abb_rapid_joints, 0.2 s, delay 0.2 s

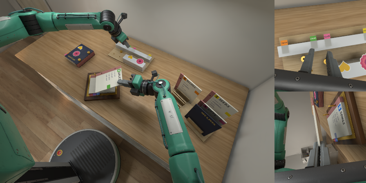R joints 61 39 -82 91 -35 58 -6, 521 -29 137, -36 89 -27, 17 -23 -96, 3. L joints 67 33 -74 81 55 -70 41, 756 191 90, 41 -6 -91, -13 -99 1, 27. Torso joints 663. Base. Camera 344 -337 659, 33 36 -87, 70 -71 -3
T_ROB_R: MoveAbsJ [60.8,39.5,-81.6,90.9,-35.5,58.4,-6.3], vmax, fine, tool0;
T_ROB_R: g_MoveTo 3.2;
T_ROB_L: MoveAbsJ [67.0,33.0,-74.3,80.6,55.1,-69.8,40.7], vmax, fine, tool0;
T_ROB_L: g_MoveTo 27.0;
Set_torso [663.3];
Set_base [0.0,0.0,0.0];

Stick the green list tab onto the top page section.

T_ROB_R: MoveAbsJ [52.2,34.3,-80.7,90.0,-28.5,51.2,-3.3], vmax, fine, tool0;
T_ROB_R: g_MoveTo 0.3;
T_ROB_L: MoveAbsJ [67.7,26.8,-74.0,68.7,49.5,-71.7,54.1], vmax, fine, tool0;
Set_base [0.0,0.1,0.0];
